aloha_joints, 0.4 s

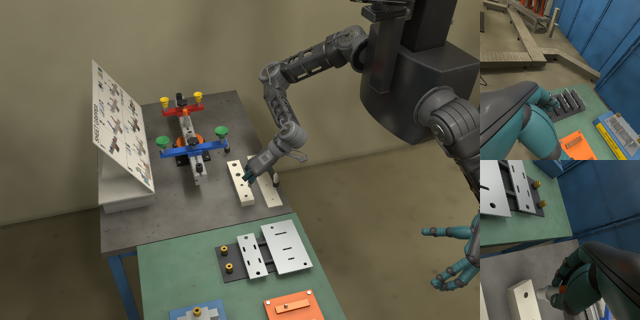R joints 51 36 -81 119 10 -92 46, 479 -113 127, 18 -46 -87, 93 37 0, 10, tips 15 35 124, 23 59 124, 6 61 125, -10 44 55. L joints -21 37 74 135 66 -97 76, 327 543 403, 63 -45 -62, -40 -89 24, 96, tips 15 12 123, 21 -106 124, 4 -106 125, -13 -107 122. Torso joints 408. Base. Camera 908 959 1202, -26 -71 -65, -93 36 -3
[-0.373, 0.642, 1.292, 2.352, 1.159, -1.685, 1.323, 1.00, 0.015, 0.012, 0.123, 0.021, -0.106, 0.124, 0.004, -0.106, 0.125, -0.013, -0.107, 0.122, 0.895, 0.631, -1.411, 2.071, 0.172, -1.607, 0.804, 0.10, 0.015, 0.035, 0.124, 0.023, 0.059, 0.124, 0.006, 0.061, 0.125, -0.010, 0.044, 0.055, 0.408, 0.000, 0.000, 0.000]

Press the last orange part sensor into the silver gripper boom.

[-0.374, 0.639, 1.291, 2.352, 1.157, -1.682, 1.321, 1.00, 0.015, 0.012, 0.123, 0.021, -0.106, 0.124, 0.004, -0.106, 0.125, -0.013, -0.107, 0.122, 0.981, 0.855, -1.283, 2.106, 0.373, -1.515, 0.706, 0.00, 0.016, 0.053, 0.118, 0.022, 0.053, 0.122, 0.006, 0.050, 0.120, -0.010, 0.044, 0.055, 0.409, 0.000, 0.000, -0.001]
